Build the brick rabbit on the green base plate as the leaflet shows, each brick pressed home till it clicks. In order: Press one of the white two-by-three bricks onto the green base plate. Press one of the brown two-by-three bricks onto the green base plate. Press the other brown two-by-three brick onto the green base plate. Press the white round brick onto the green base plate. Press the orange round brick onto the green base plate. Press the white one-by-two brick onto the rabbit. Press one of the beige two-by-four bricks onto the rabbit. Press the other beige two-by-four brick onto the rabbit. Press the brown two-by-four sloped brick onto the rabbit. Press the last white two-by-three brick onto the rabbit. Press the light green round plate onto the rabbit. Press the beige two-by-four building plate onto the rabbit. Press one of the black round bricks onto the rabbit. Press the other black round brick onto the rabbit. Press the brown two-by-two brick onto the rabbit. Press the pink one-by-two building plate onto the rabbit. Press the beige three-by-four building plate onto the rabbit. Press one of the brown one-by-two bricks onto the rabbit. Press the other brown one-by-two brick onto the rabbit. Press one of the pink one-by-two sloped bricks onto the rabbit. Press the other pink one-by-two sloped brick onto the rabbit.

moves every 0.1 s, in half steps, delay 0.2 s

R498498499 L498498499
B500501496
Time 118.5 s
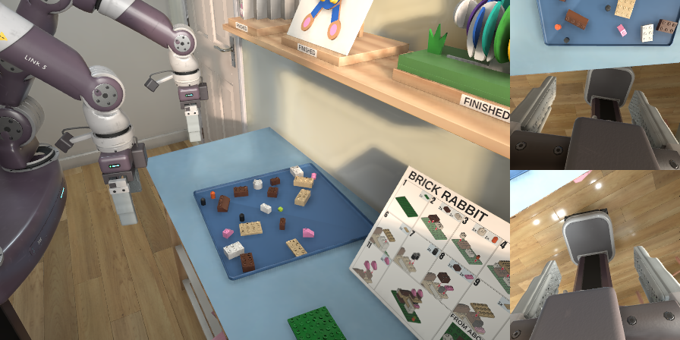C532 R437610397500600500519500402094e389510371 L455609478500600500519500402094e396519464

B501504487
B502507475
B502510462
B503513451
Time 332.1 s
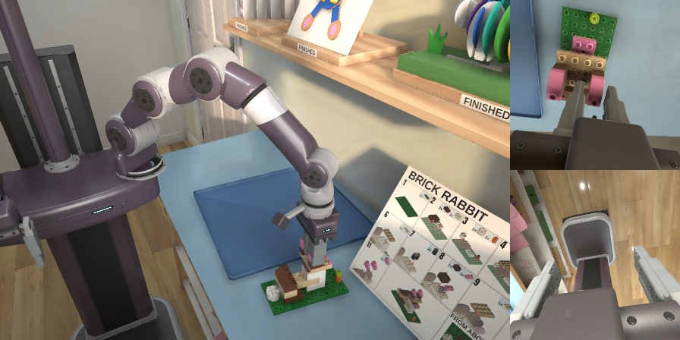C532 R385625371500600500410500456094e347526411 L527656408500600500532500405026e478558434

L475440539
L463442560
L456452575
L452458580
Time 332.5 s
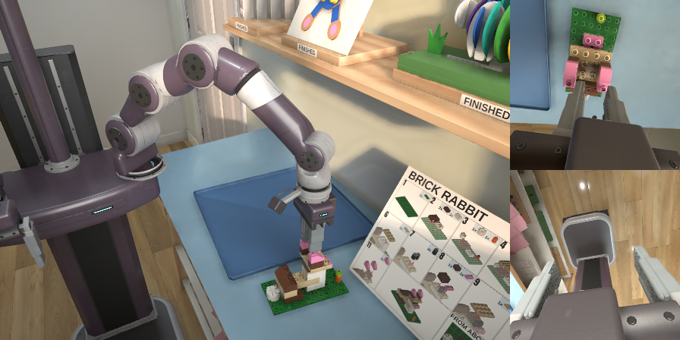C532 R385625371500600500410500456094e347526411 L524646412500600499532499405026e473550438

L452458580503498500540
L452458580503500500540
L455464572502500501540
L466482553502500501511
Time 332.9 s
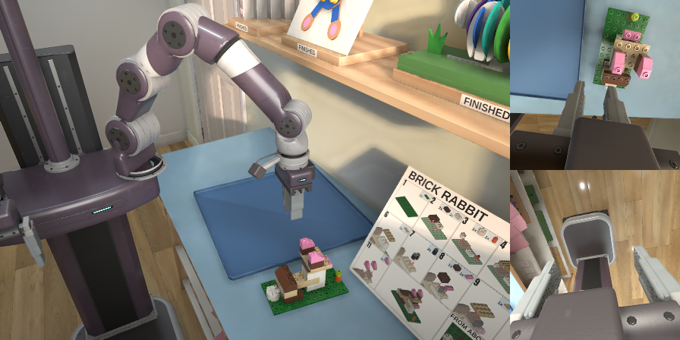C532 R385625371500600500410500456094e347526411 L515637428501600499532499405028e463538448

L480498530
L490502512
L496500505502500501500
hold
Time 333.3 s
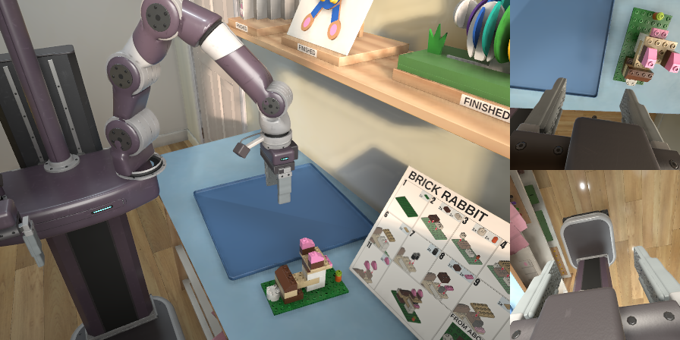C532 R385625371500600500410500456094e347526411 L507633439501600500532499405070e456533454

L497498500
hold
hold
hold
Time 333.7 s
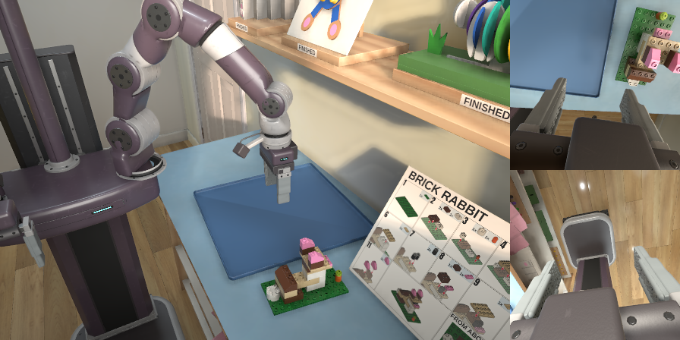C532 R385625371500600500410500456094e347526411 L507633440500600500532500405070e456533454

hold
hold
hold
hold
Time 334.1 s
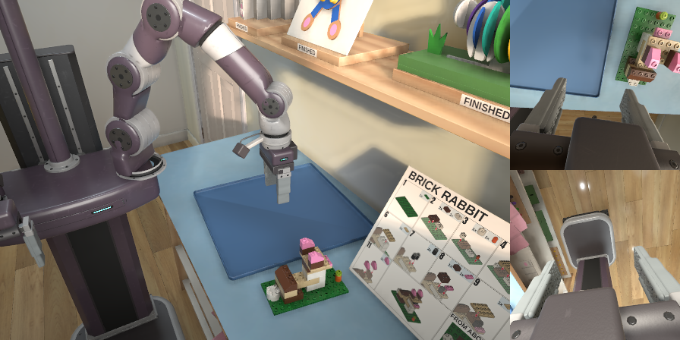C532 R385625371500600500410500456094e347526411 L507633440500600500532500405070e456533454

hold
hold
hold
hold
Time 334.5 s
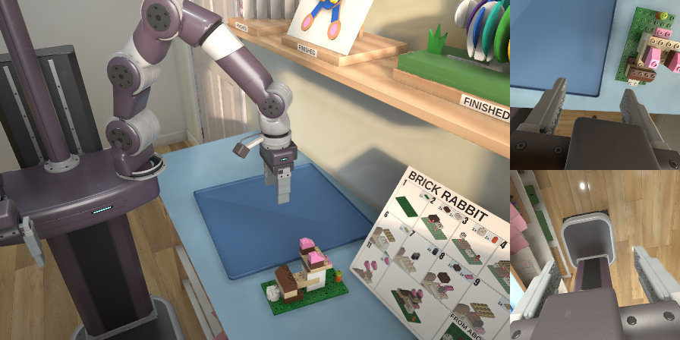C532 R385625371500600500410500456094e347526411 L507633440500600500532500405070e456533454

done
